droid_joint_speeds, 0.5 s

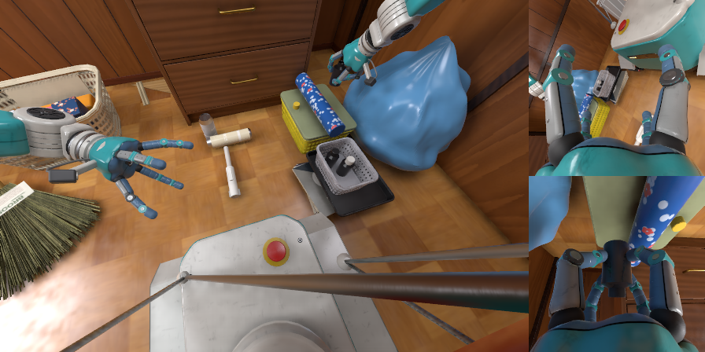R joints 87 61 -117 67 34 -7 43, 639 -435 227, 51 5 -86, 55 75 37, 37, tips 0 -26 122, 26 0 122, 0 25 121, -25 0 122. L joints 64 47 -82 78 -31 60 136, 356 103 281, -51 -81 -29, -81 57 -14, 126, tips 0 73 123, 73 0 123, 0 -73 123, -73 0 123. Torso joints 14. Camera 147 -20 576, 47 -15 -87, -30 -95 0

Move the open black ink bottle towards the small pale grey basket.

[-0.19, 0.07, 0.43, 0.81, -0.46, -0.99, 0.56, 0.82, 0.000, 0.000, 0.000, 0.000, 0.000, 0.000, 0.000, 0.000, 0.000, 0.000, 0.000, 0.000, 0.00, 0.00, 0.00, 0.00, 0.00, 0.00, 0.00, 0.00, 0.000, 0.000, 0.000, 0.000, 0.000, 0.000, 0.000, 0.000, 0.000, 0.000, 0.000, 0.000, 0.000]
